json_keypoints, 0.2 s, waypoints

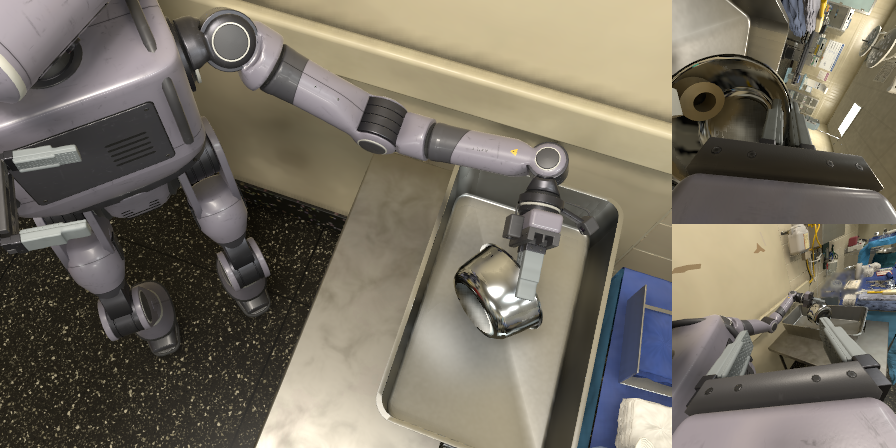R 274 -16 444, 15 98 -11, 98 -16 -6, 94. L 570 522 198, 75 -60 -27, 27 -8 96, 10. Camera 749 127 1136, -39 17 -90, 41 91 -1
{"right": {"points": [255.6, -134.2, 457.5, 217.8, -7.2, 447.6, 330.1, -25.6, 440.3]}, "left": {"points": [479.7, 594.1, 229.9, 574.1, 520.4, 212.4, 565.8, 523.0, 183.3]}}

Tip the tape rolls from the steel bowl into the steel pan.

{"right": {"points": [255.3, -134.4, 457.5, 217.6, -7.4, 447.7, 329.9, -25.7, 440.3]}, "left": {"points": [477.9, 600.8, 222.4, 574.6, 531.6, 203.4, 568.0, 530.5, 184.5]}}
